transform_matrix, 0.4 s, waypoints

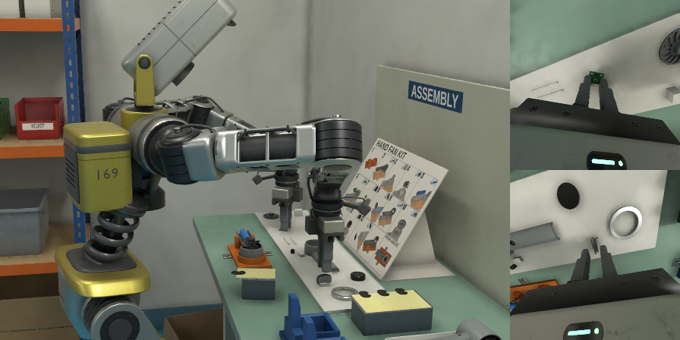R 388 -205 59, 0 0 -100, -25 -97 0, 20. L 505 182 22, 0 -1 -100, 75 66 0, 17. Base. Camera -391 -1391 604, 44 87 -23, 89 -45 1
right matrix: 0.968 -0.252 -0.001 0.388 -0.252 -0.968 0.005 -0.205 -0.002 -0.005 -1.000 0.059; gripper: 0.020
left matrix: -0.663 0.749 0.002 0.505 0.749 0.663 -0.005 0.182 -0.005 -0.002 -1.000 0.022; gripper: 0.017
base: 0.000 0.000 0.000

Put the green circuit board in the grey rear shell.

right matrix: 0.968 -0.252 -0.001 0.388 -0.252 -0.968 0.005 -0.206 -0.002 -0.005 -1.000 0.050
left matrix: -0.629 0.777 0.002 0.496 0.777 0.629 -0.005 0.175 -0.005 -0.002 -1.000 0.037; gripper: 0.009
